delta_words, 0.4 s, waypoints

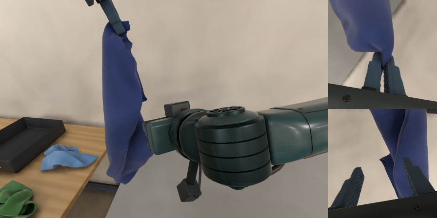R -5 197 292, -34 44 83, -93 0 -38, 60. L -108 6 422, 26 85 45, -24 -40 89, 7. Base. Head 9 29. Camera 830, 0 48 88, 100 0 0

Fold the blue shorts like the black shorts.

R left 4 up 2 away 1 tipaway 0 L left 1 up 2 ccw 3 tipright 1 close 1 B500500500 E499502
